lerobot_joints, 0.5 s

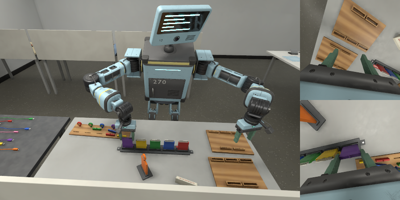R joints 104 45 -94 101 83 -81 55, 499 -229 100, 2 0 -100, 3 -100 0, 61. L joints 99 55 -70 85 82 -99 45, 542 394 194, 0 0 -100, 29 -96 0, 70. Torso joints 453. Base. Camera 1160 -49 816, -83 -6 -55, -7 100 1
{"right_j1.pos": 103.7, "right_j2.pos": 44.9, "right_j3.pos": -94.2, "right_j4.pos": 100.7, "right_j5.pos": 82.5, "right_j6.pos": -81.1, "right_j7.pos": 55.1, "right_grip.pos": 55, "left_j1.pos": 99.1, "left_j2.pos": 55.2, "left_j3.pos": -70.2, "left_j4.pos": 84.7, "left_j5.pos": 82.3, "left_j6.pos": -99.3, "left_j7.pos": 44.7, "left_grip.pos": 64, "t1.pos": 452.8, "forward.pos": 0.0, "left.pos": 0.0, "turn_left.pos": 0.0}

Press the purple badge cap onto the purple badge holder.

{"right_j1.pos": 103.8, "right_j2.pos": 44.6, "right_j3.pos": -94.3, "right_j4.pos": 100.4, "right_j5.pos": 82.7, "right_j6.pos": -81.5, "right_j7.pos": 55.1, "right_grip.pos": 69, "left_j1.pos": 99.2, "left_j2.pos": 55.1, "left_j3.pos": -70.1, "left_j4.pos": 84.6, "left_j5.pos": 82.3, "left_j6.pos": -99.3, "left_j7.pos": 44.7, "left_grip.pos": 64, "t1.pos": 453.2, "forward.pos": -0.1, "left.pos": -0.1, "turn_left.pos": 0.0}
